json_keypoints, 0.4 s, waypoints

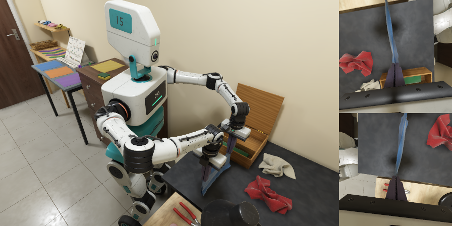R 460 -152 153, -1 0 -100, 95 -30 -1, 2. L 529 61 153, 0 0 -100, -95 31 0, 2. Base. Camera 543 -703 883, -35 74 -58, 91 42 0
{"right": {"points": [461.3, -152.0, 272.8, 449.1, -148.8, 152.9, 470.0, -155.3, 152.6]}, "left": {"points": [529.5, 61.1, 272.9, 518.6, 64.2, 152.9, 539.3, 57.6, 152.8]}, "base": [0.0, 0.0, 0.000]}

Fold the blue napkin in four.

{"right": {"points": [463.0, -152.4, 258.2, 451.7, -149.5, 138.3, 470.8, -155.5, 138.0]}, "left": {"points": [530.3, 60.5, 258.3, 520.2, 63.2, 138.4, 539.3, 57.3, 138.3]}, "base": [0.0, -0.1, 0.000]}
